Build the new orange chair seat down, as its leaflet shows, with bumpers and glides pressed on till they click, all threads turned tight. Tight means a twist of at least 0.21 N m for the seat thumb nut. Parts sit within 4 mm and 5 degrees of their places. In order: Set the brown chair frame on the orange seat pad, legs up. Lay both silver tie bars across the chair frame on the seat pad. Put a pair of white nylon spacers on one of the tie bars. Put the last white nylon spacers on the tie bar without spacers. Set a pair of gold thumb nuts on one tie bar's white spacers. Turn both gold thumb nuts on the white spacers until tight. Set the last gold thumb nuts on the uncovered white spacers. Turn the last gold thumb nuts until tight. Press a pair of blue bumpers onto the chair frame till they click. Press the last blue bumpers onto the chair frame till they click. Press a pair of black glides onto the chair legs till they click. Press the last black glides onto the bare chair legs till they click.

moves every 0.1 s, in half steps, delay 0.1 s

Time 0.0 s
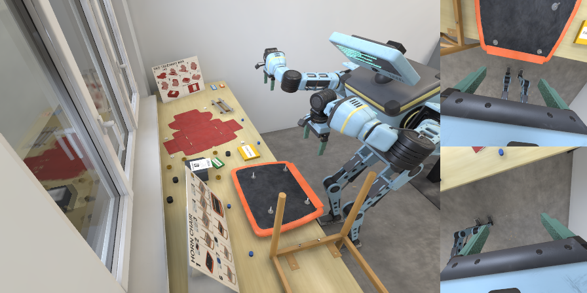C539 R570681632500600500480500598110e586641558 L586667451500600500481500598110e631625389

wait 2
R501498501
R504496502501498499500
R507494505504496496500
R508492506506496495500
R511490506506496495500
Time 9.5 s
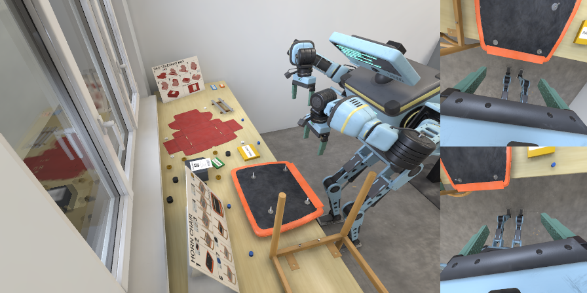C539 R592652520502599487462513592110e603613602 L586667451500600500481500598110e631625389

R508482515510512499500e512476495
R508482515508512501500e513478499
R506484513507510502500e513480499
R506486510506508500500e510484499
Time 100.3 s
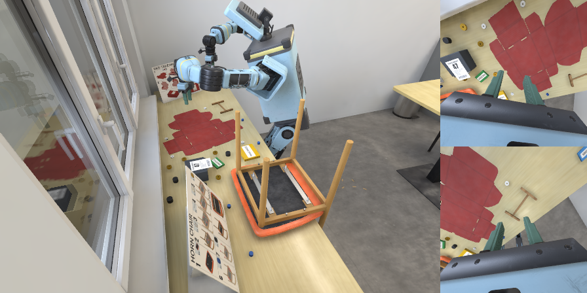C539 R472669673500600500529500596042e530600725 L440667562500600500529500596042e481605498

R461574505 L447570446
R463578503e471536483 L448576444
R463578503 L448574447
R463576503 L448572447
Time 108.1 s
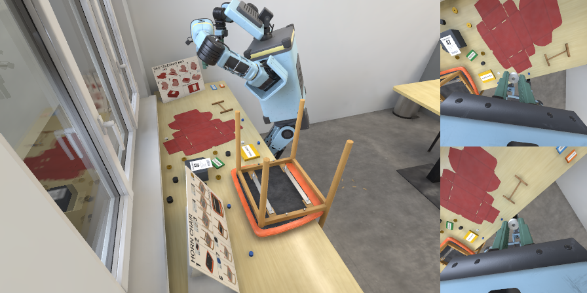C539 R493627670499600500529500596020e546583727 L469627592500600500529500596021e482582517

hold
B499500501
B494503508
B484507521
R504498496 B473511535
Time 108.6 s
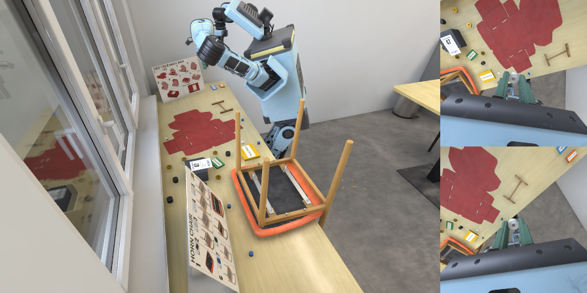C539 R493627669500600500528500596020e545583726 L470627591500600500528500596021e484582515

B463515548
B454518559
B448520567
B445521570
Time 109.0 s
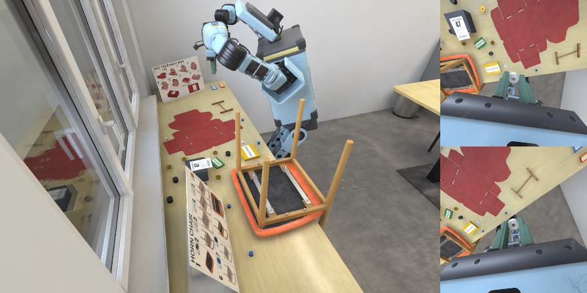C539 R498627647500600500514500599020e542583711 L485627566500600500514500599021e510582494

B445521571
B447520569
B451518564
L498500504 B457516556
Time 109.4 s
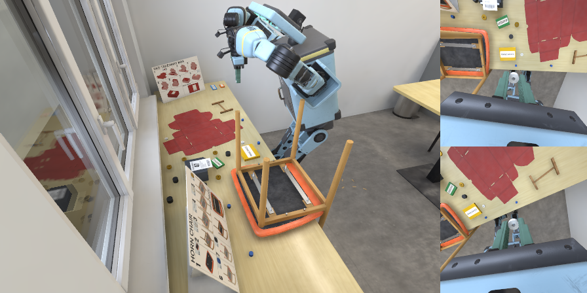C539 R511627615500600500493500600020e540583687 L517627533500600500493500600021e556582468

B466513545
B476510531
B488505517
B497502505
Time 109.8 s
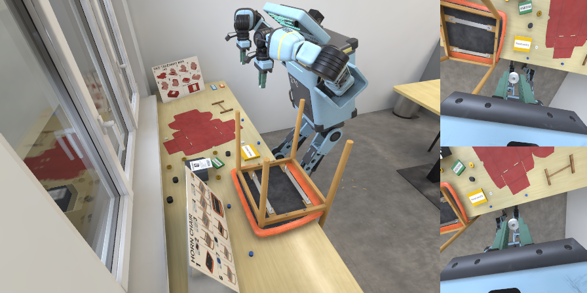C539 R525626596499600500479500598020e543583671 L541626516499600500479500598021e588582457

B501502499
B501505499
B500509500
B499513500
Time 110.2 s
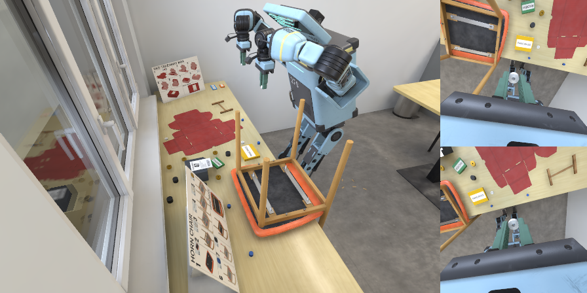C539 R524627595500600499478501598020e543583670 L541627515500600499478501598021e590582456

B499516500
R499500499 B500518500
B500520500
B500522500
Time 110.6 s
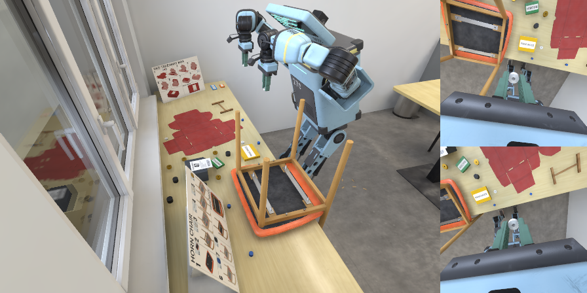C539 R526627589499600500478500598020e544583663 L543627509500600500478500598021e592582449

B500525500
B500527500
B500529500
B500531500
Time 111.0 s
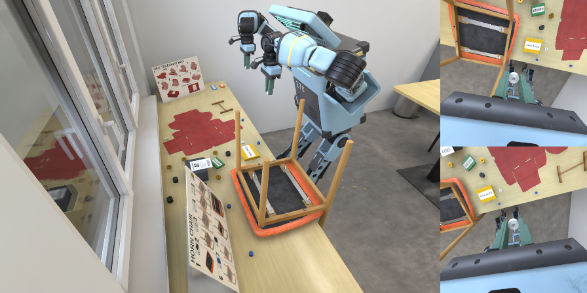C539 R528627578500600500478500598020e546583653 L546627498500600500478500598021e594582439

B500533500
B500535499
B500536499
B500537500
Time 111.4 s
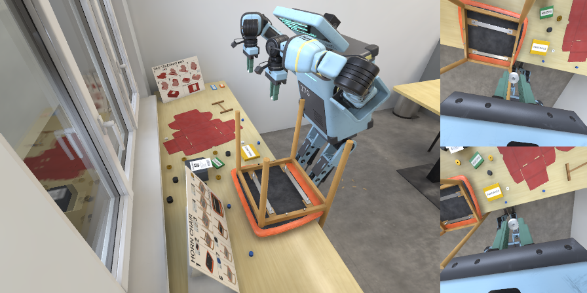C539 R531627564500600500478500598020e550583639 L549627484500600500478500598021e597582425

B500538500
B500539500
B500539500
B500539500
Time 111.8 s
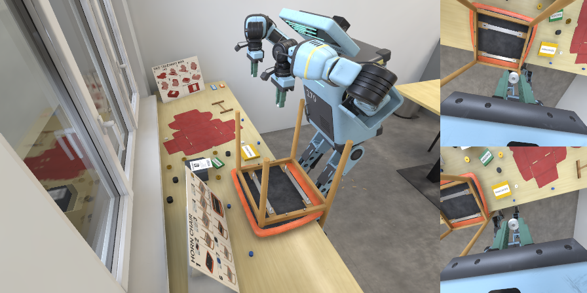C539 R535627548500600500478500598020e553583623 L552627468500600500478500598021e600582409

B500539499
B500539499
B500539500
B500538500
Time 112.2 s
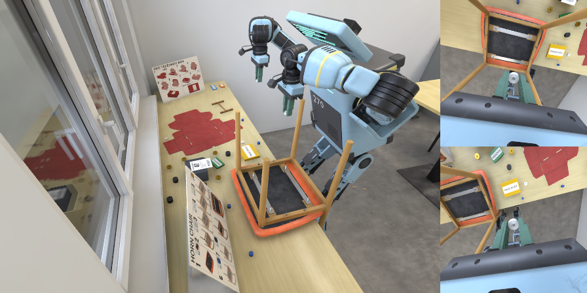C539 R538627531500600500479500598020e557583606 L556627451500600500478500598021e604582392

B500537500
B500536500
B500534500
B500533499
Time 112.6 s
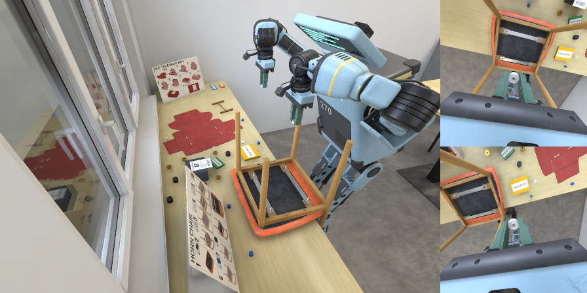C539 R542627515500600500478500598020e561583590 L559627435500600500478500598021e607582376

B500531499
B500529500
B500527500
B500525500
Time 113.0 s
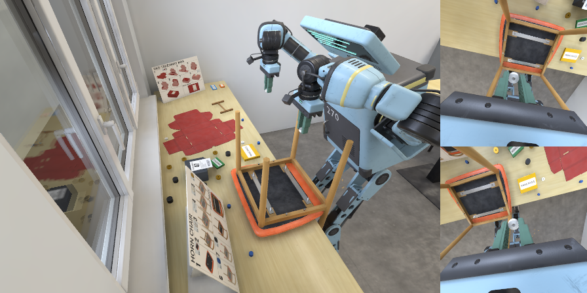C539 R545627502500600500479500598020e564583577 L562627422500600500479500598021e610582363

B500523500
B500520500
B500517500
B500514500
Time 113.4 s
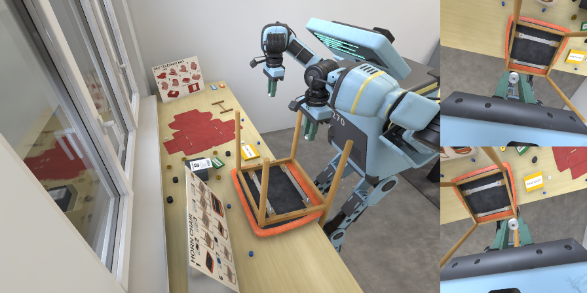C539 R547627492500600500479500598020e566583567 L564627412500600500479500598021e612582353

B500512500
B500509500
B500506500
hold
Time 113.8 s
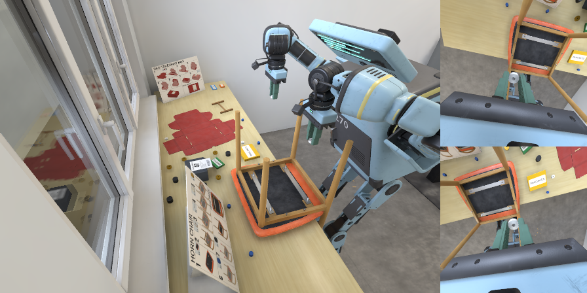C539 R548627487500600500479500598020e567583562 L565627407500600500479500598021e613582347

hold
hold
hold
hold
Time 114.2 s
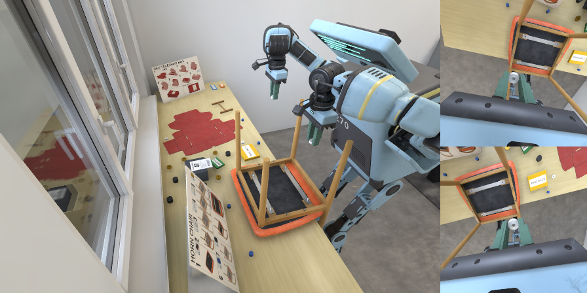C539 R548627487500600500479500598020e567583561 L565627406500600500479500598021e613582347

R496520496 L496522501500504500500
R492546494 L490546504500508500500
R486570491 L484570506500514500500
R484586488 L481584506500516500500
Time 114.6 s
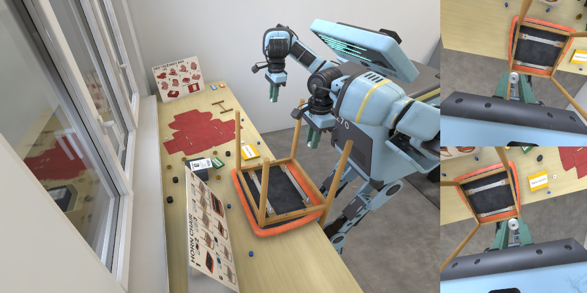C539 R548631486500600500479500598020e566585561 L565632407500600499481500598021e612584346

R482596486e475532490 L480594504500518500500e472538498
R482598486e477532489 L481596506500520500500e470536502
R482596486e474536486 L480598507500518500500e470538502
R482598486e471538483 L478598509501518501500e467542505
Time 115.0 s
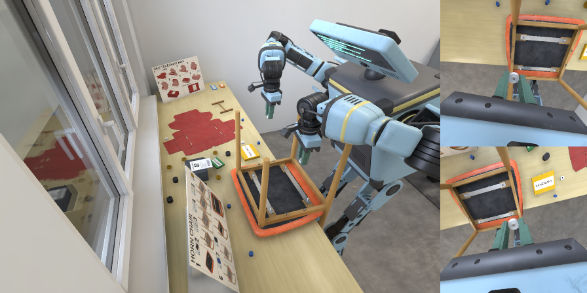C539 R544652483500600500479500598020e560592559 L560651408500600499495501600021e605592346

R478598484500498500500 L475596508501520501500
R476596481 L474596507500522500500
R473592478 L468592509500524500500
R470592475e475542463 L464592513501524501500e462546523
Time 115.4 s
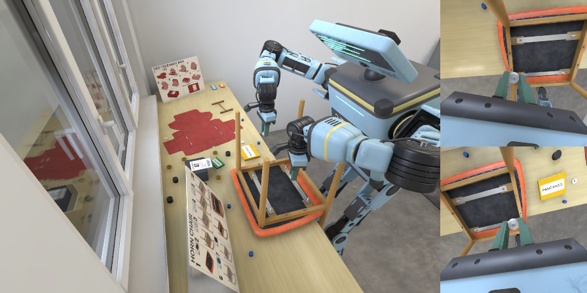C539 R540670480500600500478500597020e554602554 L556670409500600500508500600021e598602348

R463590474e476542457 L458590516501526501500e463544530
R461586471e477548453 L454586514500528500500e461548534
R461588471e479552455 L454586514500528500500e464554535
R465586472e482552455 L457584514500526503500e468554533
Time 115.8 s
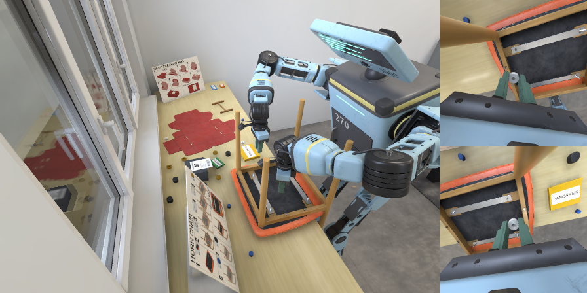C539 R532693473500600500478500597020e549612544 L546692413501600500530500595021e589613354

R473580478499498501500e488550462 L470580511500520503500e475548530
R482572486e492546473 L481574506500512500500
R490556495e495534483 L489556502500506500500
R499540499 L497540503
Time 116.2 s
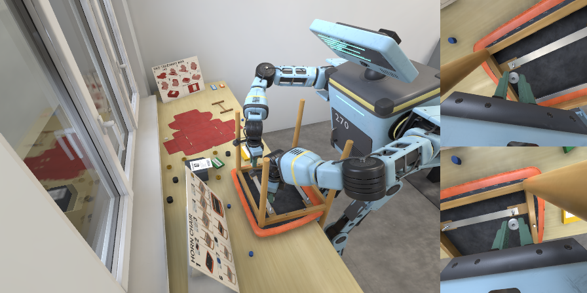C539 R526710468500600500477500597020e546623536 L538710415500600499544500590021e583624361

R499516499 L499516501
hold
R500502500
hold
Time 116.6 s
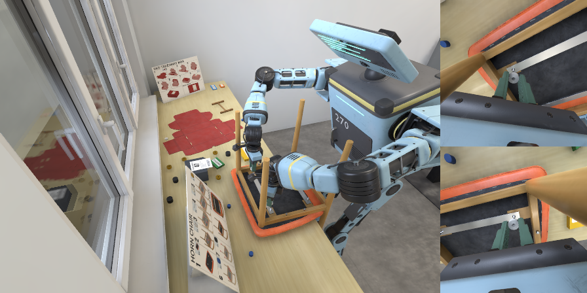C539 R526716468500600499477501597020e545626535 L538715415500600499545500589021e582627362

R500500500
hold
R499498501
hold
hold
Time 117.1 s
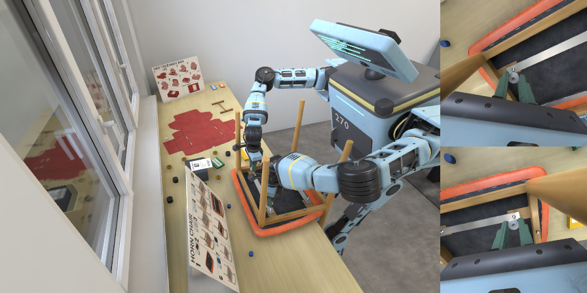C539 R526716468500600499477501597020e545626535 L538715415500600499545500589021e582627362

hold
R506512500 L503514497
R511522501 L506526498
R508526501 L506526498
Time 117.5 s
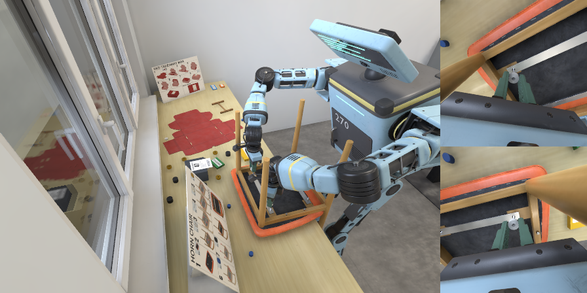C539 R526718468500600499477501597020e545626535 L539717415500600499545500589021e582628362

R503518500 L500518500
R501516501 L500516500
R500514500 L501514501
R500512500 L501512501
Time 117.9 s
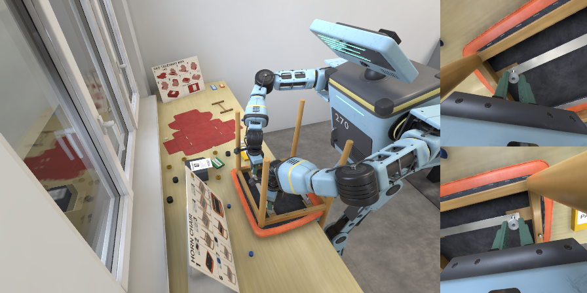C539 R527722468500600499477501597020e545629534 L539721415500600499545500589021e582631362

R500510500 L500510500
hold
hold
L500500500
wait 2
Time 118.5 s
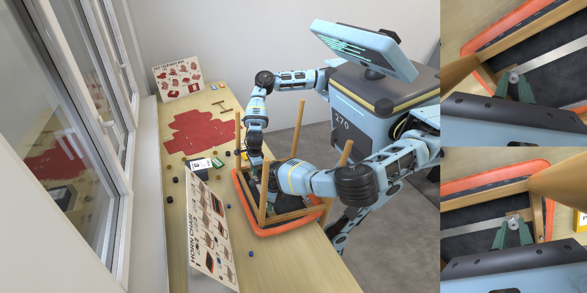C539 R527723468500600499477501597020e545630534 L539723415500600499545500589021e582632362

hold
R500510500 L500510500
R500520500 L500520500
R500524500 L500524500
R499520499 L500520500
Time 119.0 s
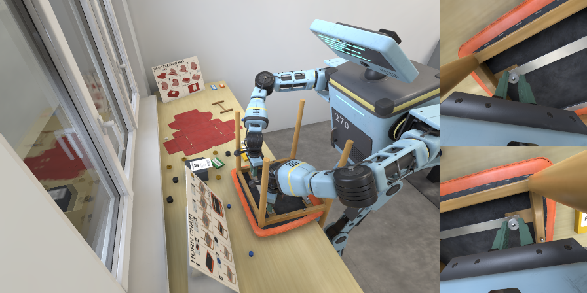C539 R527726468500600499477501597020e545632534 L539725415500600499545500589021e582633363

R499512499 L500512500
hold
hold
hold
